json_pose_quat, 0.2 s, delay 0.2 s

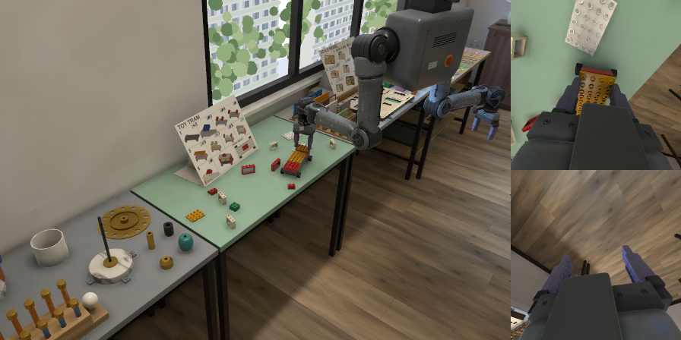R -55 -603 77, 0 0 -100, -97 26 0, 94. L 357 246 79, 0 0 -100, -87 -50 0, 57. Base. Camera -960 1433 1080, 69 -48 -54, -57 -82 0
{"right": {"position": [-0.055, -0.603, 0.077], "rotation": [0.001, -0.608, 0.794, -0.001], "gripper": 0.094}, "left": {"position": [0.357, 0.246, 0.079], "rotation": [0.000, 0.866, -0.501, 0.000], "gripper": 0.057}, "base": [0.000, 0.000, 0.000]}

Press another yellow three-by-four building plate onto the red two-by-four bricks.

{"left": {"position": [0.356, 0.248, 0.078], "rotation": [0.000, 0.868, -0.496, 0.000], "gripper": 0.047}}
